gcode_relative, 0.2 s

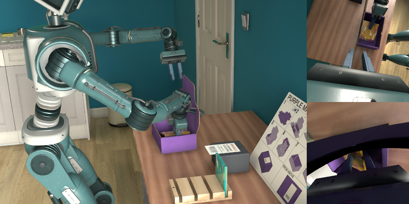R 467 -22 812, -1 45 -89, 3 -89 -45, 32. L 517 191 997, 5 -50 -86, -100 -5 -3, 26. Base. Camera 152 -1653 1520, 13 94 -32, 99 -15 -5

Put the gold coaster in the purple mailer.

T1 G91 G1 X-0.5 Y-0.5 Z-0.1 A0.0 B0.0 C0.0 S29.1
